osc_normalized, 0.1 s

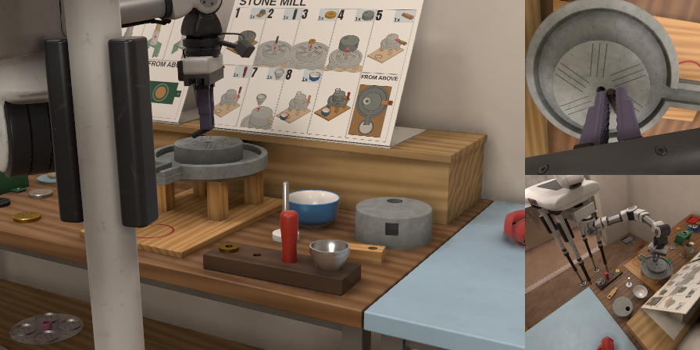R 808 28 176, 0 -3 -100, -99 -14 0, 10. Camera -526 -517 435, 92 30 -24, 31 -95 -1

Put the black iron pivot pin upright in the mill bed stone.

[0.008, 0.006, 0.010, -0.141, -0.019, -0.001, 1.00]
